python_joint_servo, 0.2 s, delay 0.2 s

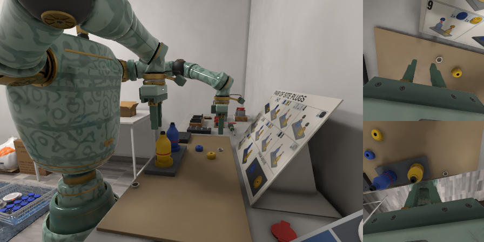R joints 117 32 -102 123 129 -95 118, 391 -94 170, 1 1 -100, 0 -100 -1, 25. L joints 105 26 -110 73 126 -89 71, 595 179 84, 0 0 -100, 0 -100 0, 35. Torso joints 271. Camera 572 -614 303, -19 96 -22, 98 19 -1
right.servo_j([2.038, 0.551, -1.776, 2.143, 2.245, -1.663, 2.051])
right.gripper.move(0.025)
left.servo_j([1.840, 0.454, -1.921, 1.273, 2.198, -1.548, 1.241])
left.gripper.move(0.035)
torso.move(0.271)

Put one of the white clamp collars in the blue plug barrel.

right.servo_j([1.907, 0.860, -1.874, 2.364, 1.994, -1.627, 1.978])
right.gripper.move(0.035)
left.servo_j([1.762, 0.311, -1.917, 1.178, 2.148, -1.493, 1.281])
